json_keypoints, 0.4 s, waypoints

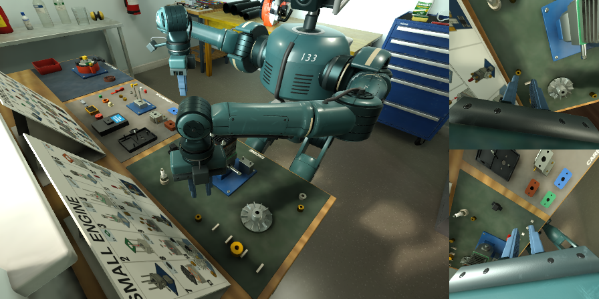R 372 -233 186, 0 0 -100, -73 -69 0, 20. L 580 64 103, -1 0 -100, -81 58 1, 25. Base. Camera 791 318 528, -56 -49 -67, -67 74 2
{"right": {"points": [372.8, -233.0, 306.4, 387.0, -218.8, 186.4, 357.8, -246.4, 186.4]}, "left": {"points": [580.8, 64.8, 222.7, 561.6, 77.4, 102.8, 597.8, 51.4, 102.6]}, "base": [0.0, 0.0, 0.000]}

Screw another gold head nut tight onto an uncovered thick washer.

{"right": {"points": [372.7, -233.1, 306.4, 386.9, -218.9, 186.4, 357.7, -246.4, 186.4]}, "left": {"points": [599.0, 68.0, 173.1, 578.6, 76.4, 53.1, 619.9, 59.8, 53.1]}}
